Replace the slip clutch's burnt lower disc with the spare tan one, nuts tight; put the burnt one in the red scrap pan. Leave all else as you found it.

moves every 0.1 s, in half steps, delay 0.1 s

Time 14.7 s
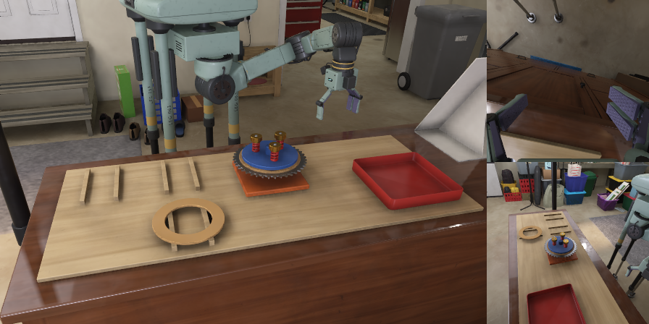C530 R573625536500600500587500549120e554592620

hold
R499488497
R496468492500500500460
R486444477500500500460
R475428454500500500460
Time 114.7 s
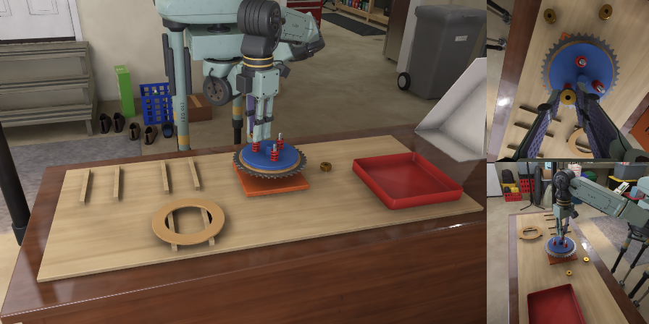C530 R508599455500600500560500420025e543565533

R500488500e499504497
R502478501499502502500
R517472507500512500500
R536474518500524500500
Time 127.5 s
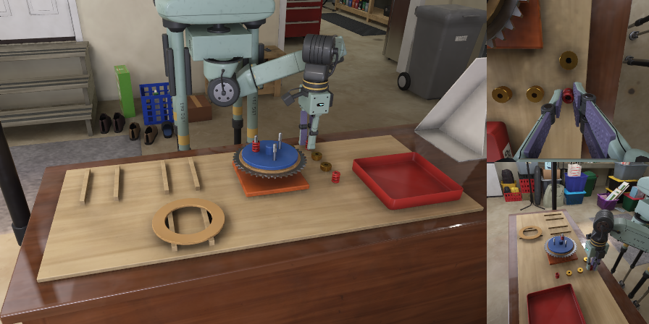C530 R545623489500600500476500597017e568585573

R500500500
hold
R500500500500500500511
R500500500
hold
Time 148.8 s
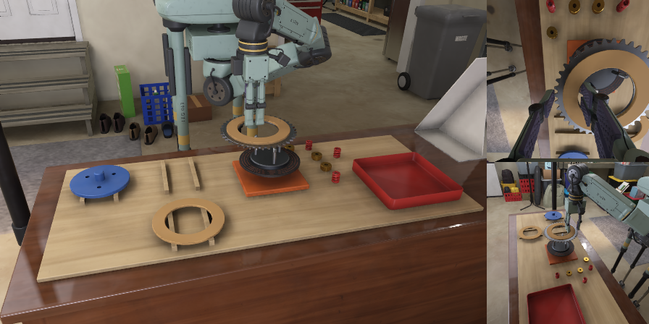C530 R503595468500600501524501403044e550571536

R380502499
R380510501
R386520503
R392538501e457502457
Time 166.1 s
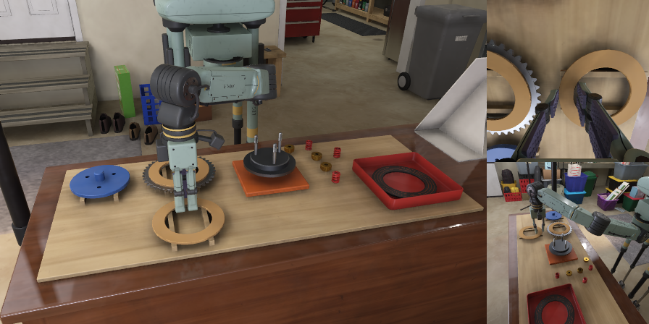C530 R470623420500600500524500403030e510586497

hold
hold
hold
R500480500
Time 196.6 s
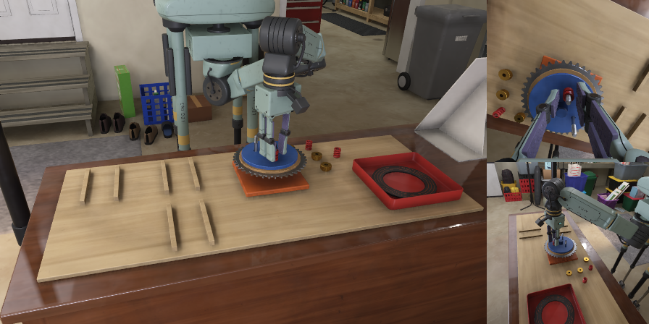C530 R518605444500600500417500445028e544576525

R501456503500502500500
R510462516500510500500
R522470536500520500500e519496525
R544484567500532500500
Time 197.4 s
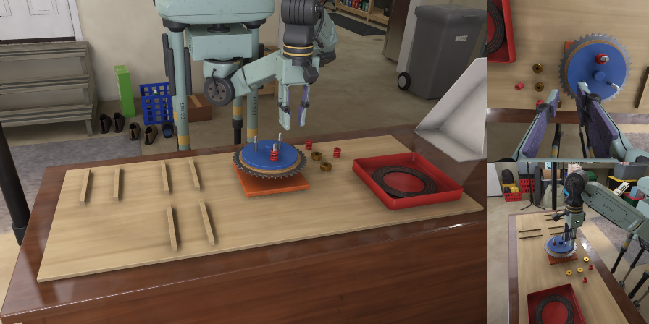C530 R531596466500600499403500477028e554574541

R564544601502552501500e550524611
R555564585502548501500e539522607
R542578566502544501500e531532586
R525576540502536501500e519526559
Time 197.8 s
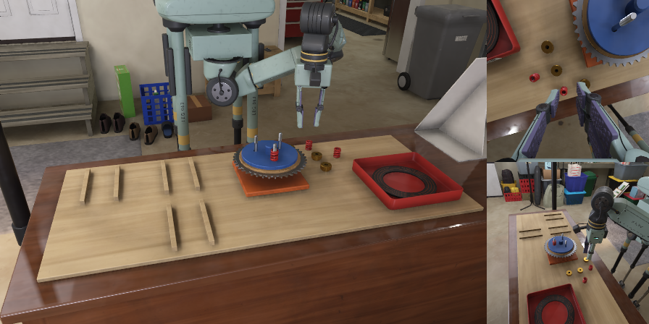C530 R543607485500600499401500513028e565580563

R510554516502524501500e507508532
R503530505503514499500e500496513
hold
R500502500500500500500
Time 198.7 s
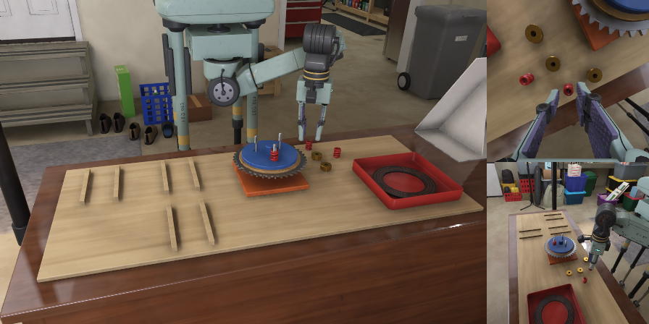C530 R545618489500600500404500528028e567583572

R500524500
R500518500
R500514500500500500484
R500508500
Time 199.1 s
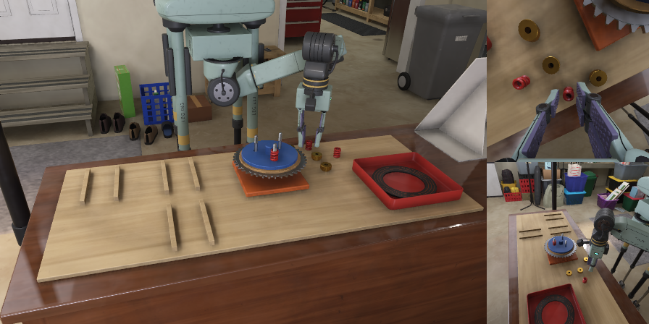C530 R545622489500600500404500528028e568585573

hold
hold
hold
hold
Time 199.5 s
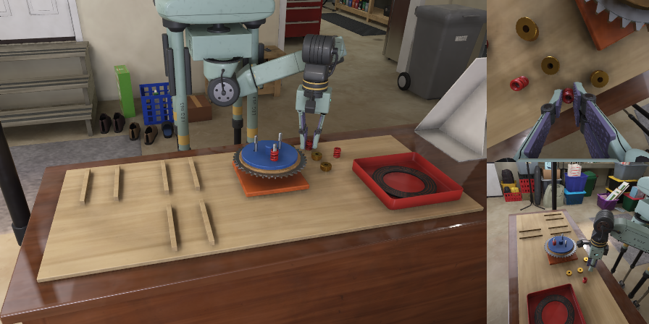C530 R545623489500600500404500528017e568586573

hold
hold
R500476500
R499448497500504500500
R494418492500522500500
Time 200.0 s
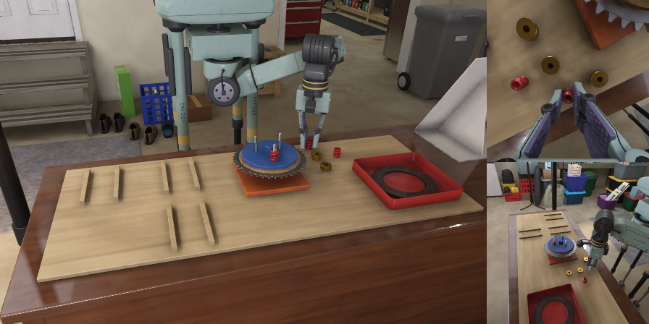C530 R545622489500600500404500528017e568585573

R487402481500542500500
R469402460500554500500
R451412438500558500500
R437436421501558498500
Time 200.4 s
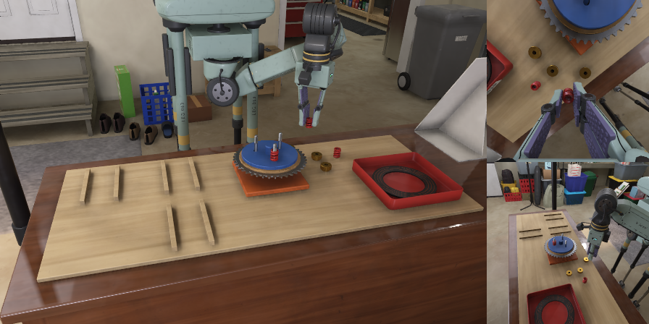C530 R542603484500600500414500552017e564578564

R428458410501558498500
R430480410500554500500
R437494421498548499500e452492420
R454510441498538499500e467498445
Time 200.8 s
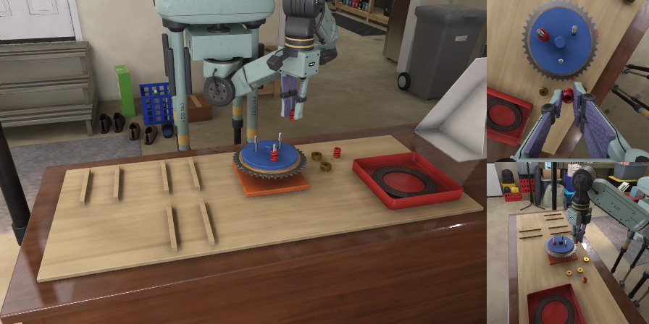C530 R529593467500600501442499582017e555574542

R472520464498526499500
R490518484498512499500
hold
hold
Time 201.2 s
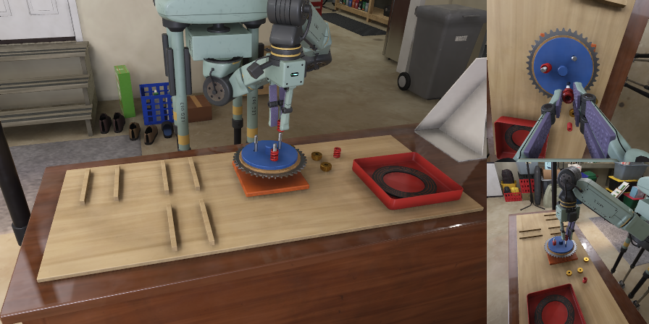C530 R522595458500600500460500592017e550574534

hold
R499508502
R499516502
R500524500
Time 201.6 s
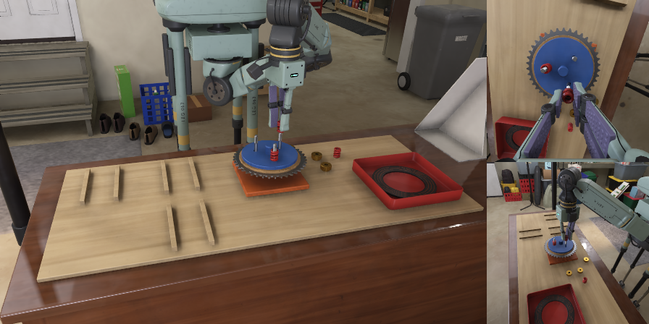C530 R522596458500600500460500592017e551574534

R500532500
R500540500
R500540500
R500528500
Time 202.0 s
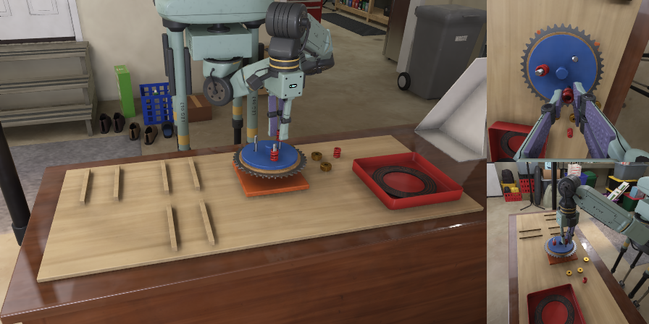C530 R522602458501600500460500592017e553578535

R500516500499500502500
hold
hold
R500500500
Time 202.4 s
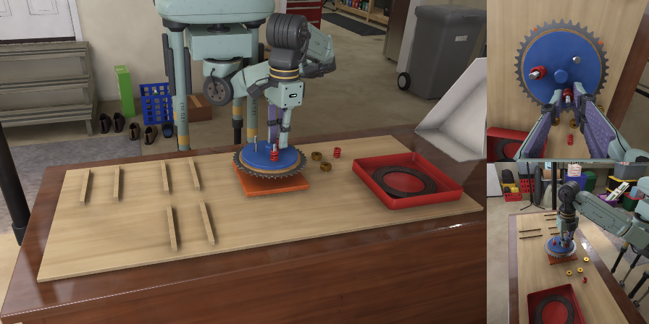C530 R522607458500600500460500591017e554580536

hold
R500500500500500500512
hold
hold
hold
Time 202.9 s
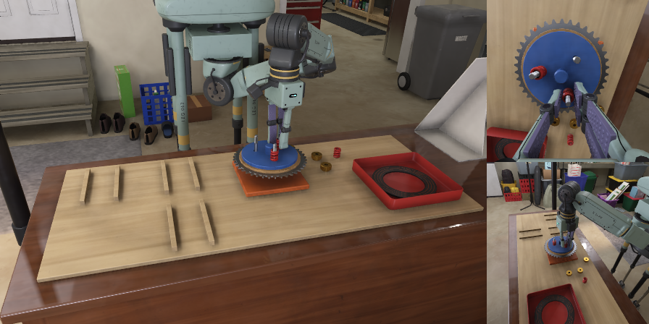C530 R522607458500600500460500592024e555580536

hold
hold
R500486500
R500472500
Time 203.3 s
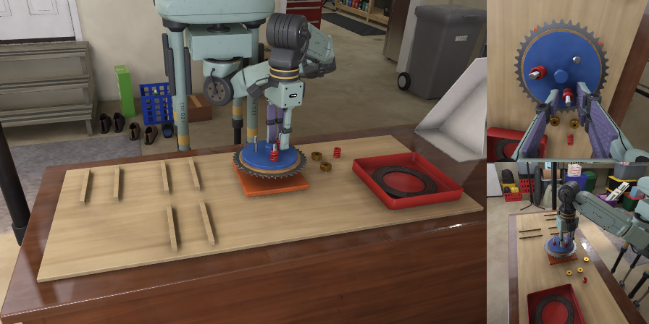C530 R522606458500600500460500591029e554579536

R499458502
R503454503
R515460507501502498500
R533472515501504498500
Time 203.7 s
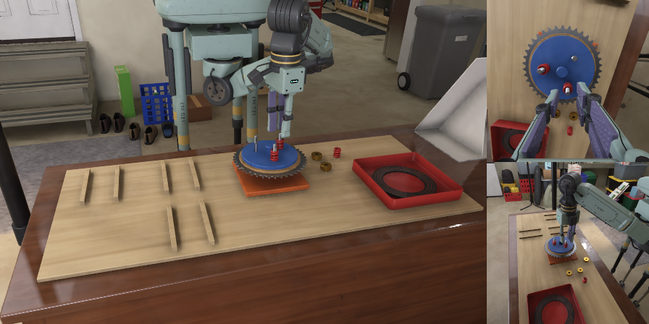C530 R522598459500600500460500592029e552576535

R560486528500506500500
R584498540500508500500e532506552
R598510548502510501500e537510562
R604520550502510501500e538516565
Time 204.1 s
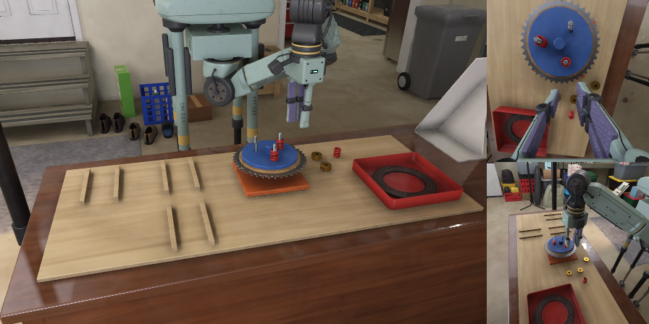C530 R536596465500600500465500593029e555576542

R602534548500510500500e537522567
R593548545500510500500e530514571
R574566537501510498500e527520561
R553576525501510498500e526532544
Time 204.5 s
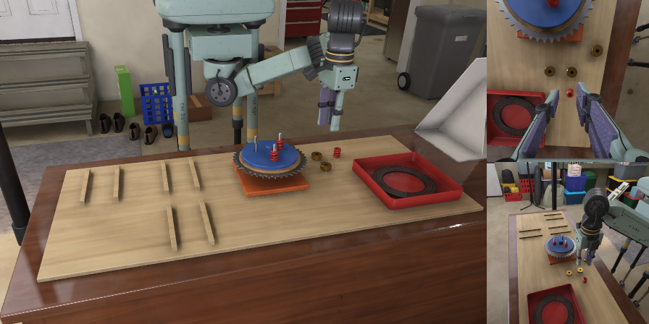C530 R557604476500600500472500596029e563579556

R529570514500508500500
R513550506500504500500
R504524501
R500508500
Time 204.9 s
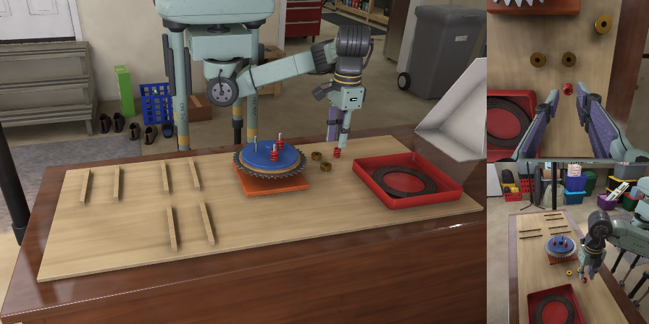C530 R562617478500600500476500597029e567586563

hold
hold
R500508500
R503518499
R503526499
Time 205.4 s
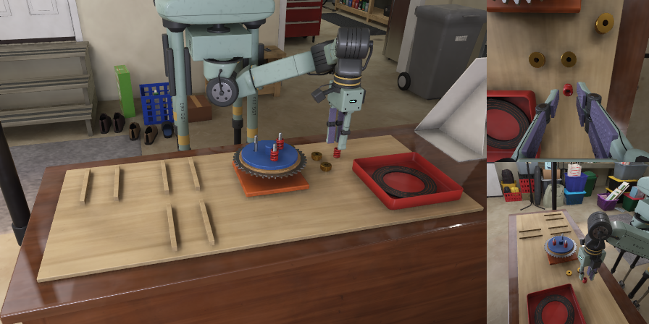C530 R562617478500600500476500597029e567586563

R500524500
R500520500
R500514500500502500484
hold
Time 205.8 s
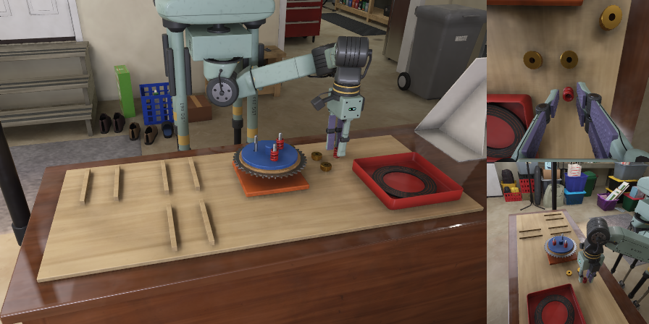C530 R562622478500600500476500597029e568589564

R500502500
hold
hold
hold
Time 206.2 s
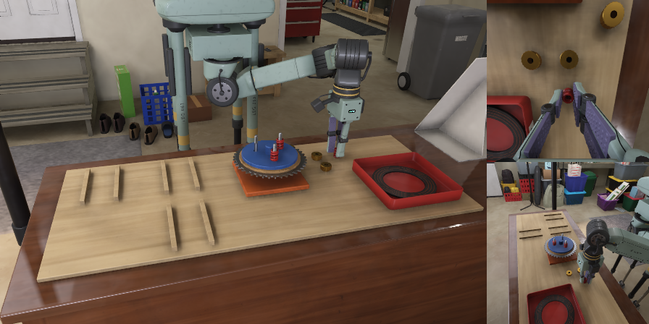C530 R562623478500600500477500597017e569589564

R500500500500500500495
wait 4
R500474500
R498446499
R483416493500502500500
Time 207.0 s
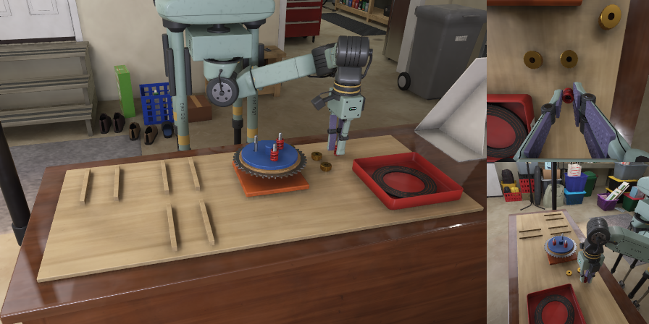C530 R562618478500600500477500597017e568587563

R465402485500506500500
R435404473500510500500
R410422465500510500500
R394444457501508498500
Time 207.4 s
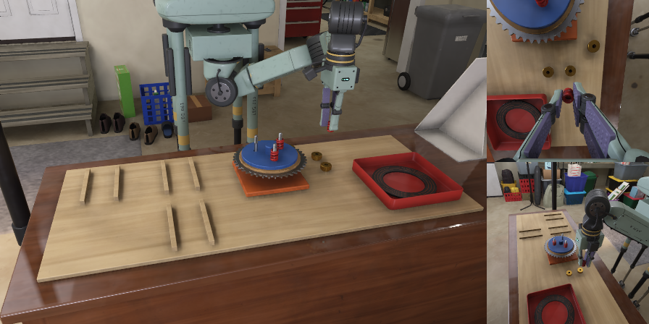C530 R553601474500600500482500598017e563579557

R383460452500508500500
R383478452500510500500
R380484449499510502500
R385492452499508502500
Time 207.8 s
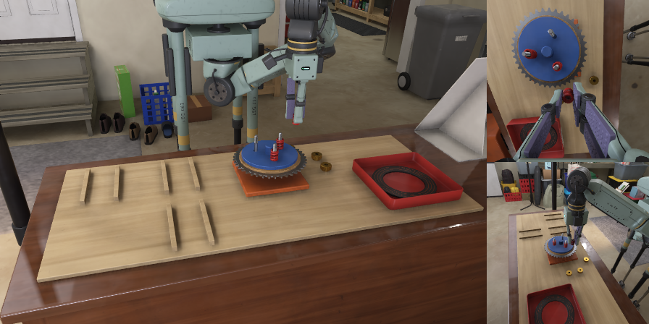C530 R526593463500600501489500599017e551571540

R391500454499508502500
R420512468498506499500
R454520481498504499500
R482514492
